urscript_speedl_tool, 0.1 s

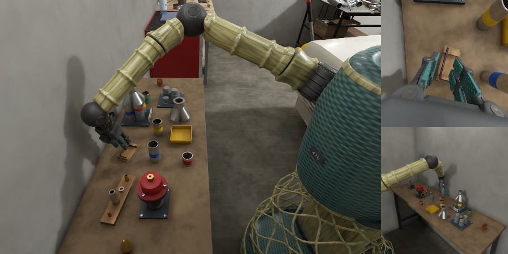R -302 667 691, 13 92 36, 94 0 -33, 34. Camera 735, 0 64 76, 100 0 0

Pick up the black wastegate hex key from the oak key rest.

speedl(in_tool([-0.047, 0.002, 0.090, 0.00, 0.00, 0.00]), a=5)
rq_move(204)
